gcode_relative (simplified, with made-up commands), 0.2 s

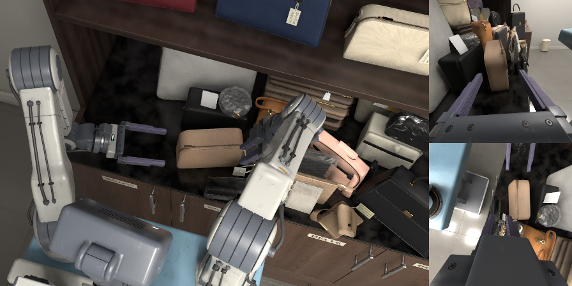R 539 -158 261, -1 35 -94, 98 21 7, 24. L 569 58 99, 25 -94 -23, -97 -26 0, 80. Camera 47 -144 1319, 43 5 -90, 26 -96 7

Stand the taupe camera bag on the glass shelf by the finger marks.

T2 G91 G1 X3.5 Y-8.2 Z-2.7
